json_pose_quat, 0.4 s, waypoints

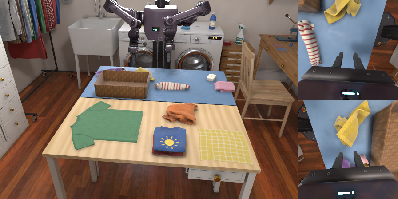R 479 -176 126, 0 1 -100, 100 0 0, 33. L 464 87 148, 0 1 -100, -100 0 0, 32. Base. Camera 2284 119 870, -85 -8 -51, -10 99 0
{"right": {"position": [0.479, -0.176, 0.126], "rotation": [0.002, -0.708, -0.706, -0.002], "gripper": 0.033}, "left": {"position": [0.464, 0.087, 0.148], "rotation": [0.003, -0.707, 0.707, 0.001], "gripper": 0.032}, "base": [0.000, 0.000, 0.000]}

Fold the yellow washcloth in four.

{"right": {"position": [0.479, -0.175, 0.126], "rotation": [0.002, -0.708, -0.706, 0.000]}, "left": {"position": [0.464, 0.088, 0.148], "rotation": [0.002, -0.707, 0.707, 0.000]}, "base": [-0.004, -0.025, 0.000]}
